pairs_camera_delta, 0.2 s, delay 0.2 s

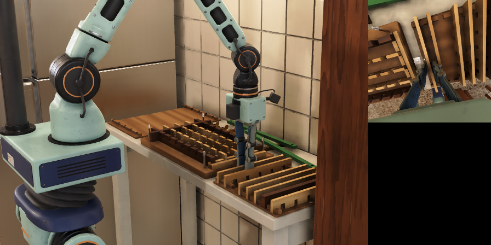R 161 105 1540, 3 96 29, 53 23 -81, 20. Base. Camera 590, -3 -96 -29

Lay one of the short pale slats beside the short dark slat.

position x=+0 y=+0 z=+0 rotation rx=+0.0 ry=+0.0 rz=-0.1 grip=-20
